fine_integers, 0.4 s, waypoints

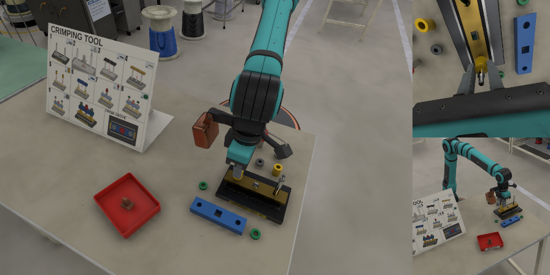R 740 140 86, 0 0 -100, 100 4 0, 23. Base. Camera 1091 219 564, -61 -31 -73, -48 88 3
73992,13969,8553,21741,22659,4,2294,0,0,0

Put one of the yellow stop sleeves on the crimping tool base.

73998,13918,7674,21735,22653,4,0,18,20,1
